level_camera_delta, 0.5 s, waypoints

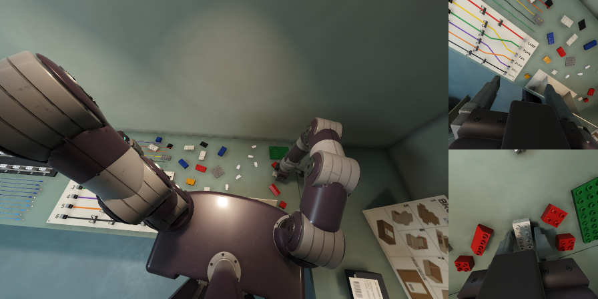R 324 904 346, 0 100 1, 35 -1 94, 46. L -355 524 265, 0 100 0, 95 0 31, 94. Base. Head 12 60. Camera 925, 0 87 50, 100 0 0

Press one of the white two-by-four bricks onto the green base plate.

R500499501500500500454 L500500500 B500500500
